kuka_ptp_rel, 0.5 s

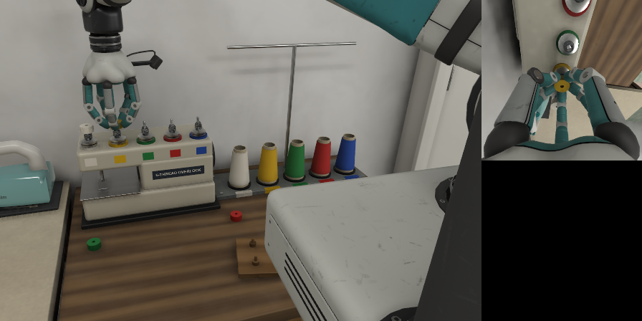R joints -31 60 50 0 71 -106, 676 375 230, 0 0 -100, -74 68 0, 21, tips 0 -17 146, 18 -6 146, 11 15 146, -11 15 146, -18 -6 146. Torso joints 748. Base. Camera -156 340 524, 86 -26 -44, -28 -96 2

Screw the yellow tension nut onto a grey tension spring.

PTP_REL {A1 -0.01, A2 0.15, A3 -0.12, A4 0.00, A5 0.05, A6 45.25}
GRIP(6.0)
